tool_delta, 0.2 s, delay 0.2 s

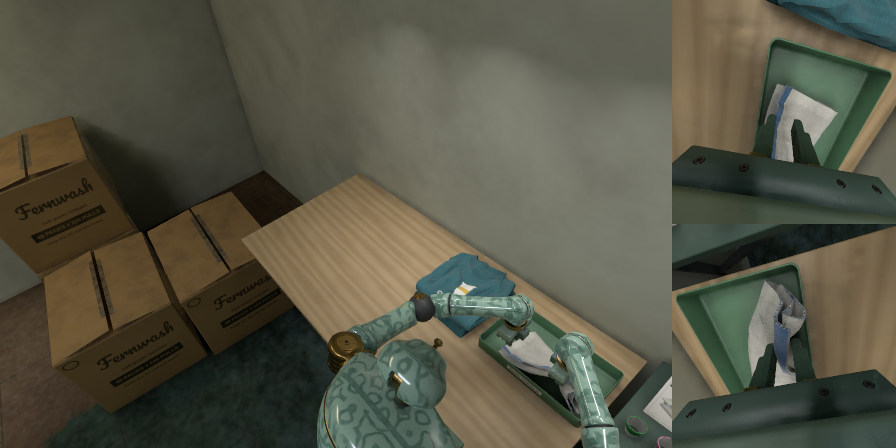R 520 1290 604, 10 99 8, -80 13 -59, 22. L 414 1291 749, 10 99 9, 80 -13 58, 22. Base. Camera 1428, -10 67 74, 99 14 0

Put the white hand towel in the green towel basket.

R500500500500500500499 L500502501500499496500
